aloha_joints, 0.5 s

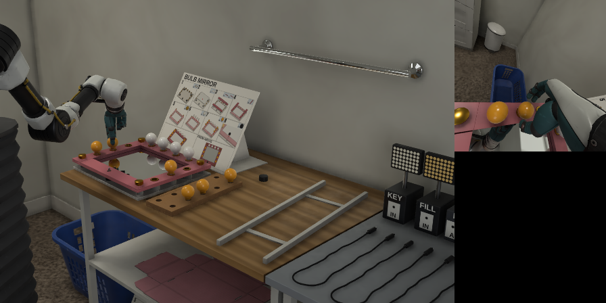R joints 35 -1 71 17 -72 -30, 612 -169 85, 0 0 -100, 87 49 0, 49, tips 15 15 124, 23 79 125, 6 79 125, -10 41 65, -22 39 59. Torso joints 398. Base. Camera -1273 -1165 779, 90 27 -34, 29 -96 -1
[0.602, -0.018, 1.238, 0.299, -1.264, -0.519, 0.51, 0.015, 0.015, 0.124, 0.023, 0.079, 0.125, 0.006, 0.079, 0.125, -0.010, 0.041, 0.065, -0.022, 0.039, 0.059, 0.398, 0.000, 0.000, 0.000]

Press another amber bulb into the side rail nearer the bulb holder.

[0.501, 0.159, 1.496, 0.467, -1.420, -0.486, 0.52, 0.015, 0.014, 0.124, 0.023, 0.079, 0.125, 0.006, 0.080, 0.125, -0.010, 0.040, 0.066, -0.021, 0.039, 0.059, 0.398, 0.000, 0.000, 0.000]
